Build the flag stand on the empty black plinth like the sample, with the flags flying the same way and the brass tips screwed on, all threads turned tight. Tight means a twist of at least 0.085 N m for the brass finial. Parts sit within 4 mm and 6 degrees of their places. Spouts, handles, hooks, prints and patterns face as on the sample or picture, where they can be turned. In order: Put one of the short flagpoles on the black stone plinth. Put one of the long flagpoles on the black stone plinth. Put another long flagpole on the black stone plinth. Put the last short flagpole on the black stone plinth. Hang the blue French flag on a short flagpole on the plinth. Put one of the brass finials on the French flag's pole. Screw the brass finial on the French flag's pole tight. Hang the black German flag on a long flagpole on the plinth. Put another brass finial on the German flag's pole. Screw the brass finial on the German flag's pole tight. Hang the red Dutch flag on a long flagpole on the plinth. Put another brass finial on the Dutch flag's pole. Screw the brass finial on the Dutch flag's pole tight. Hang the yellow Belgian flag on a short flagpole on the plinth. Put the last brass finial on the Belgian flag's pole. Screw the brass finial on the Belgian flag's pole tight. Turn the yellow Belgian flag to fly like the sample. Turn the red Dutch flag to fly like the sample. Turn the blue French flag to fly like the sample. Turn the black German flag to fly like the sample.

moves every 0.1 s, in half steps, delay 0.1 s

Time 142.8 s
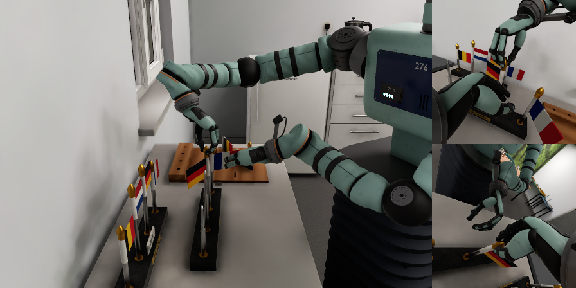C522 R492595474499600501569501428009t512528604i521549605m505549605e524559540 L509608482451553569581500558013t513473604i518448606m504448605e592594405

R503500500498604501500t503516494
R502502499497604500500t503516495
R502502499497604500500t503515495
R504502499498602501500e517492533
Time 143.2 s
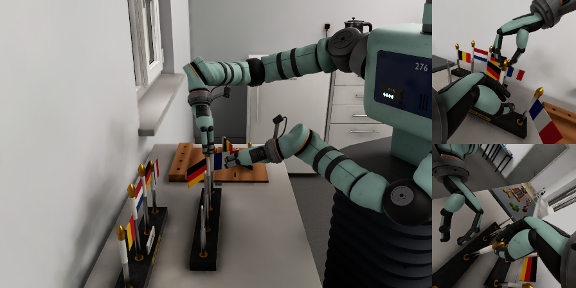C522 R492595474500600501498501400008t511528604i521548606m506549605e531561556 L510608482451553569581500558013t513473604i518448606m504448605e592594405

R504502499498602501500t504514496m499494498
R503502497498604501500t504513496i498492497
R503502497498604501500
R502502499498604501500t504512496i498493497m500495498
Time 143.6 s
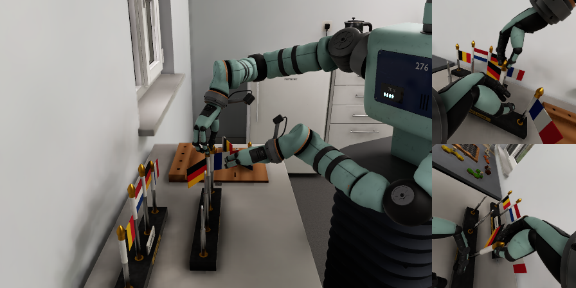C522 R493595474500600501429501430008t512528604i521548606m505549605e532559560 L510608482451553569581500558013t513473604i518448606m504448605e592594405

R502502499498604501500
R503502497501604502500t503511497
R503500497501600502500t502509498i498494499m500496499
R500500497501578502500t501503500i499498500m500499500
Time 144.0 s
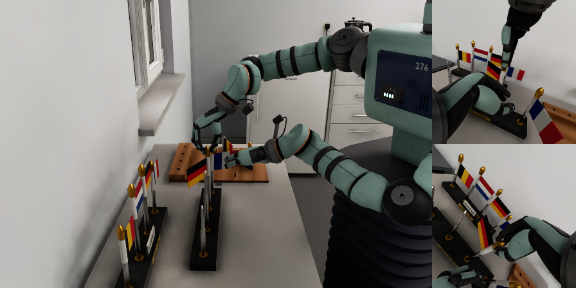C522 R493595474500600500400500501009t512527604i521548605m505549605e526559548 L509608482451553569581500558013t513473604i518448606m504448605e592594405

R502500499501552502500t500499500i500501500m500501500
R502498499m500501500
R502494499501502502500t500499500i500502500m500502500
R502494496500482500500t500498500i500503500m500503500
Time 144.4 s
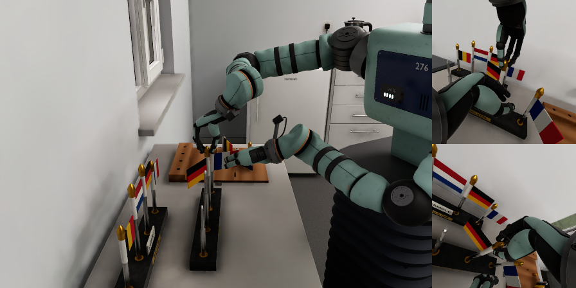C522 R492595474500600500409500541012t512525604i521550606m505550605e522554538 L509608482451553569581500558013t513473604i518448606m504448605e592594405

R502494493500462500500t500494500i500508500m500507500
R503496497500434500500t501494500i500508499m500507500
R504496499500408500500t501497500
R503496500500396500500i499502500
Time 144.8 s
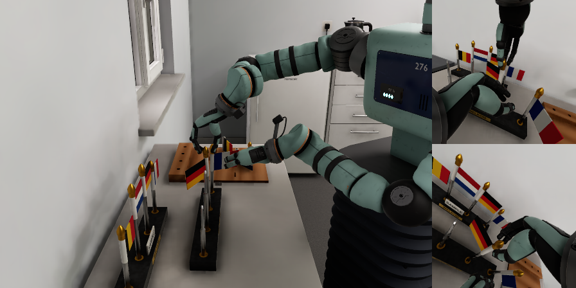C522 R492595473500600500401500513023t512521604i521556606m505556605e525559544 L509608482451553569581500558013t513473604i518448606m504448605e592594405

R501496502500394500500
R500496500500394500500e527504551
R502496499498394501500
R502496499497394500500
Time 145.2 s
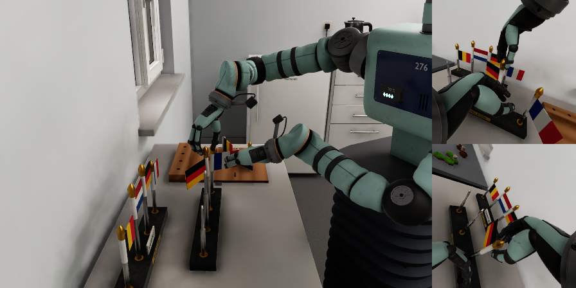C522 R492595473500600501422501438026t513520604i520559605m505559605e532561558 L509608482451553569581500558013t513473604i518448606m504448605e592594405

R500496500499394498500
R502496499500394500500e486512465
R502496499500394500500
R502496499500394500500
